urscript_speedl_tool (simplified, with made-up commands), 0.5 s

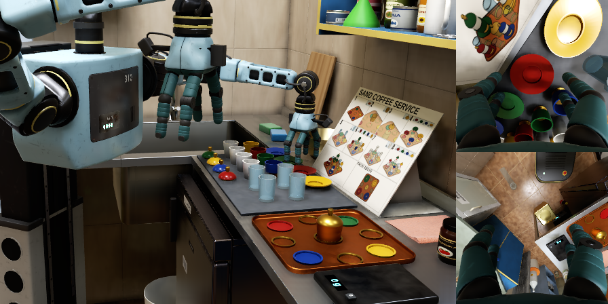R -52 191 861, 0 100 0, 37 0 93, 112, tips 19 -66 131, 19 66 131, -19 66 131, -19 -66 131. L 237 454 1635, 0 100 0, -61 0 -79, 93, tips 19 54 131, 19 -55 131, -19 -55 131, -19 55 131. Base. Camera 526, 1 27 96, 100 -3 0

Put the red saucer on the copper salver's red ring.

right: speedl(in_tool([0.000, 0.000, 0.000, 0.00, 0.00, 0.00]), a=5)
right: rq_move(0)
right: set_thumb([0.000, 0.000, 0.000])
right: set_index([0.000, 0.000, 0.000])
right: set_middle([0.000, 0.000, 0.000])
right: set_ring([0.000, 0.000, 0.000])
left: speedl(in_tool([0.001, 0.000, 0.049, 0.00, 0.00, 0.00]), a=5)
left: rq_move(71)
left: set_thumb([0.000, -0.009, 0.002])
left: set_index([0.000, 0.013, 0.003])
left: set_middle([0.000, 0.015, 0.002])
left: set_ring([0.000, -0.012, 0.003])
set_base([0.000, 0.000, 0.000])
